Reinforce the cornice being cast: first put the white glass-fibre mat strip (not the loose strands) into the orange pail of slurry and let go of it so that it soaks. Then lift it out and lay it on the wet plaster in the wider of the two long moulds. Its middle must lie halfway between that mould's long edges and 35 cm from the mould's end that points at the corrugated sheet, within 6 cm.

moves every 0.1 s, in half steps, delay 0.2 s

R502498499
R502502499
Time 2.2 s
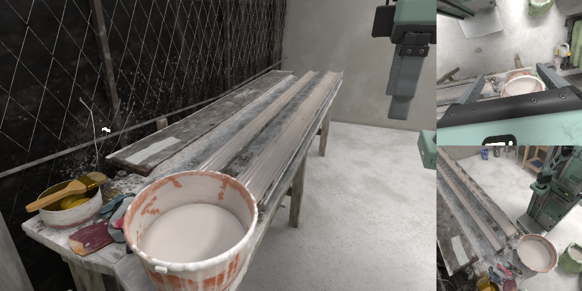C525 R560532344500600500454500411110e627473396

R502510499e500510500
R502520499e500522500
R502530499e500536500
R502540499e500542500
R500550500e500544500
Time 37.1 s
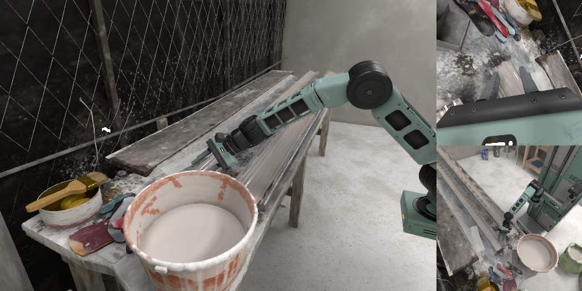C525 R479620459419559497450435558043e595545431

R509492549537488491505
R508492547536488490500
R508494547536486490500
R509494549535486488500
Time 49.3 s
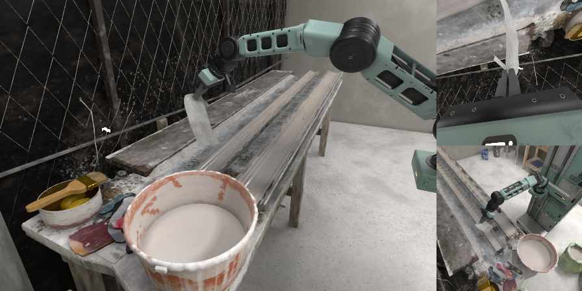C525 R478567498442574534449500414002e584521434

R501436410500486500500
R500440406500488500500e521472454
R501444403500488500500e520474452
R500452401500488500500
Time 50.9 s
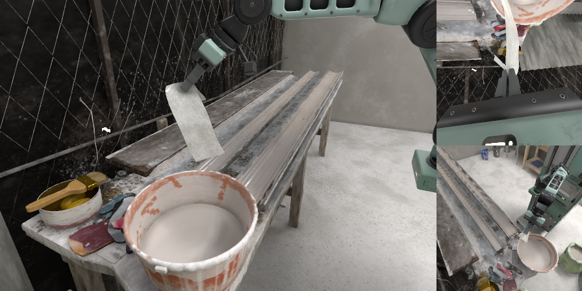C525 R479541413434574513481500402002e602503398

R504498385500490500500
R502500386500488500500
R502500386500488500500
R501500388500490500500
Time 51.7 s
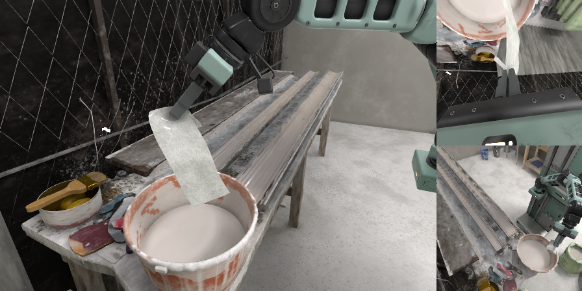C525 R479542367433574503496501400002e602511382

hold
hold
hold
hold
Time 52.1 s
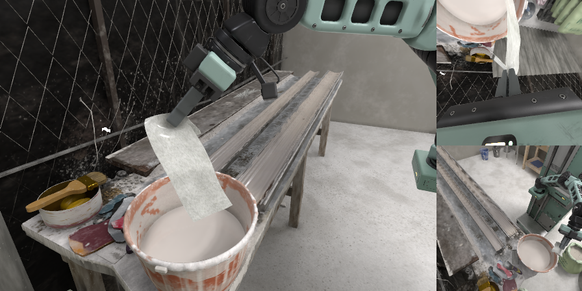C525 R479542361433574502498500400002e600514379

hold
hold
hold
R503498501
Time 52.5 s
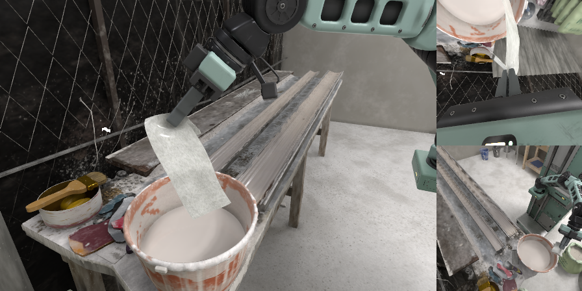C525 R479542361433574502498500400002e600514380

R501500502
R495524503
R487556506
R476586508
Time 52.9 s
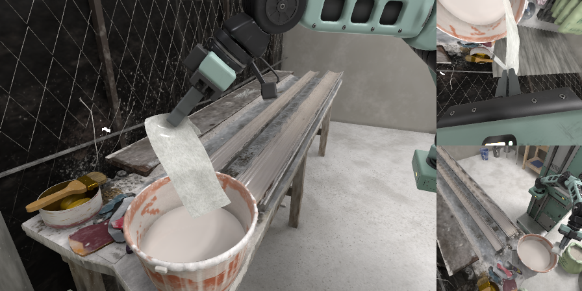C525 R479542362433574502498500400002e601513380

R473598510e482528486
R477600512
R483592515500500500500
R491584520500500496500
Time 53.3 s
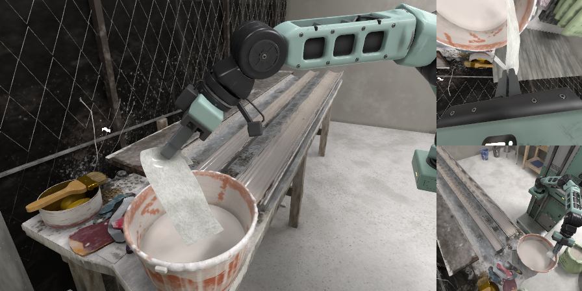C525 R474560364433574502498500400002e598517378

R499578522499500491500
R506572525500500488500
R508570528500500488500
R509568530500500488500
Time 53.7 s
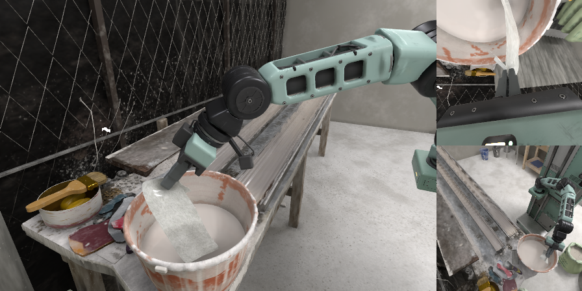C525 R472578368436577502498500400002e594522378

R510568531500500488500
R510564536499500487500
R512562538499500484500
R514558541499500484500
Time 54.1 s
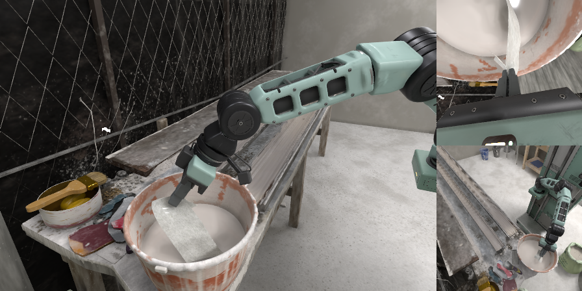C525 R474593374443582502498500400002e591525380

R513556544499500484500
R513554544498500482500
R512554542500500481500
R512552535500500486500e479528515
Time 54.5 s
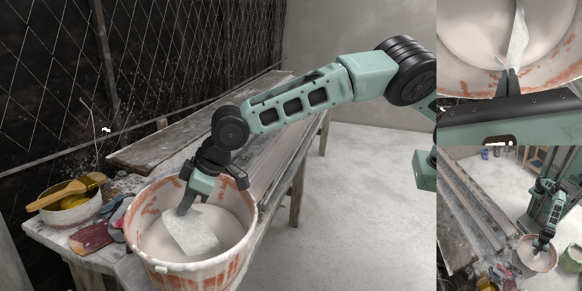C525 R476605383453588501497500400002e586528385

R511554529500500488500e480528510
R510548520499500491500
R508544516499500491500
R505528508
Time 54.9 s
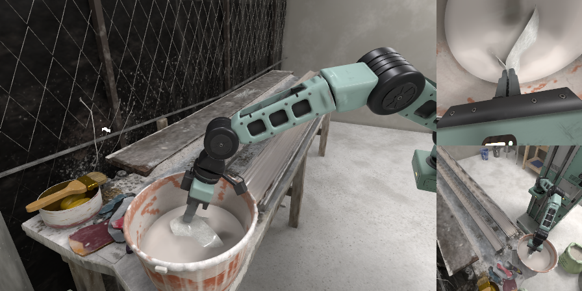C525 R478617390463593501497500400002e581533389

hold
R502498499
hold
hold
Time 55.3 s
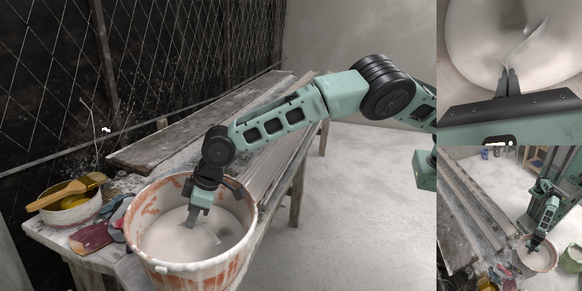C525 R479622391466594501497500400002e579537390

R502496499500500500540
R502496499500500500540
R502498499500500500540
R503498501500500500540
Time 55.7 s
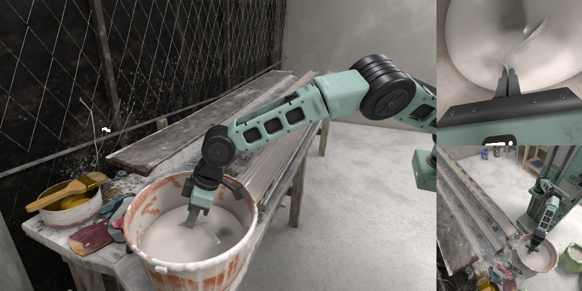C525 R479622392466594501497500400002e579537391

R503498501500500500538
hold
hold
hold
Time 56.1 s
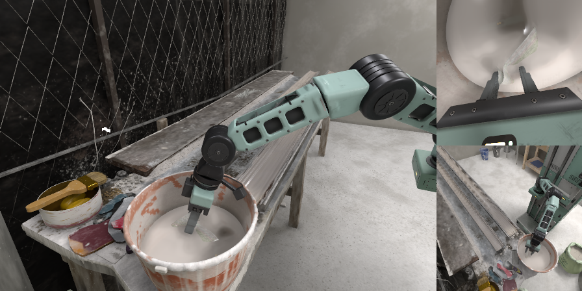C525 R479622392466594501497500400053e579537391

R501482494500500500506
R502450487
R503424482502498499507
R503418479503492501500
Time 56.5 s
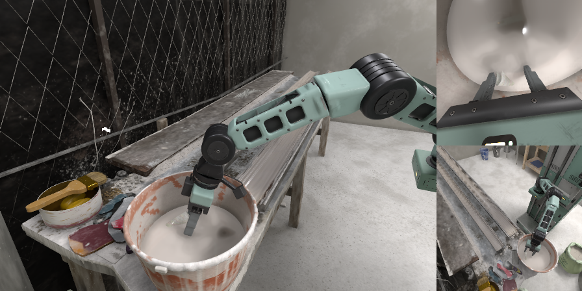C525 R479619391466594501497500400061e579536391

R503432482504484500504
R503462486506474499500
R503486489511466498504
R503496489511460498500
